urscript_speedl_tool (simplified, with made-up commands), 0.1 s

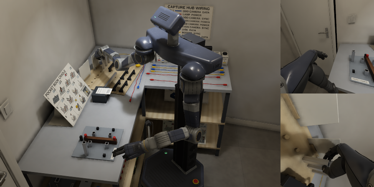R -401 1143 2087, 22 74 63, -94 -1 34, 15, tips 15 32 124, 24 62 125, 6 61 125, -10 40 62, -21 40 56. L -136 1062 929, -45 80 38, 86 28 43, 96, tips 15 12 123, 23 -106 124, 6 -106 125, -10 -40 66, -21 -39 60. Base. Camera 1260, -3 60 80, 100 5 0

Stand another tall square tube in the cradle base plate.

right: speedl(in_tool([-0.049, 0.001, -0.057, 0.00, 0.00, 0.00]), a=5)
right: rq_move(254)
right: set_thumb([0.000, 0.000, 0.000])
right: set_index([0.000, 0.000, 0.000])
right: set_middle([0.000, 0.000, 0.000])
right: set_ring([0.001, -0.001, -0.017])
right: set_little([0.000, 0.000, 0.000])
left: speedl(in_tool([0.000, 0.000, 0.000, 0.00, 0.00, 0.00]), a=5)
left: rq_move(0)
left: set_thumb([0.000, 0.000, 0.000])
left: set_index([0.000, 0.000, 0.000])
left: set_middle([0.000, 0.000, 0.000])
left: set_ring([0.000, 0.000, 0.000])
left: set_little([0.000, 0.000, 0.000])
set_base([0.000, 0.000, 0.00])
